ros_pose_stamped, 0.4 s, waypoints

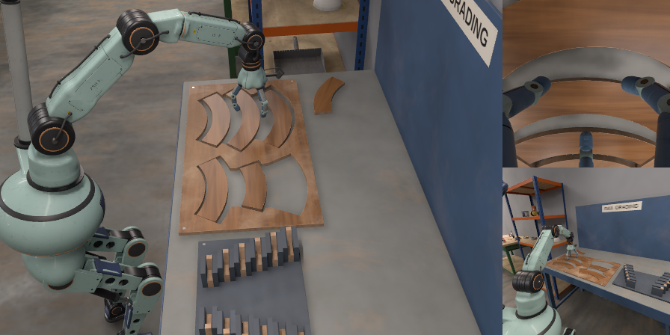R 594 -15 52, 0 0 -100, -79 -61 0, 92, tips 0 -54 147, 47 27 147, -47 27 147. Base. Camera -32 -1454 1115, 29 70 -65, 90 -42 -5
pose: {position: {x: 0.5944, y: -0.0150, z: 0.0517}, orientation: {x: -0.897, y: 0.442, z: -0.001, w: 0.001}}
gripper: {position: 0.0916}
thumb: {thumb_x: 0.0000, thumb_y: -0.0540, thumb_z: 0.1469}
index: {index_x: 0.0466, index_y: 0.0267, index_z: 0.1468}
middle: {middle_x: -0.0466, middle_y: 0.0267, middle_z: 0.1468}
base: {forward: 0.0000, left: 0.0000, turn_left: 0.000}

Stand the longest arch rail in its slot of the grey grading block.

pose: {position: {x: 0.5960, y: -0.0158, z: 0.0136}, orientation: {x: -0.897, y: 0.442, z: -0.003, w: 0.002}}
gripper: {position: 0.0917}
thumb: {thumb_x: 0.0000, thumb_y: -0.0538, thumb_z: 0.1469}
index: {index_x: 0.0472, index_y: 0.0268, index_z: 0.1472}
middle: {middle_x: -0.0471, middle_y: 0.0268, middle_z: 0.1472}
